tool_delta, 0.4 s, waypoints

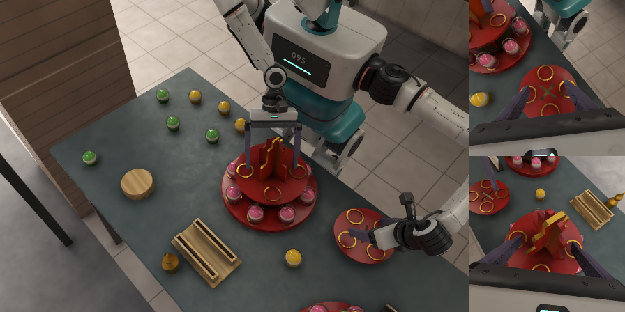R 115 913 649, 1 85 -53, -100 0 -1, 128. L 382 968 469, -17 85 50, 95 0 32, 90. Base. Camera 1832, 0 80 60, 100 0 0

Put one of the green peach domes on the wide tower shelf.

R426559448524494458460 L500500500500500500500 B500500500
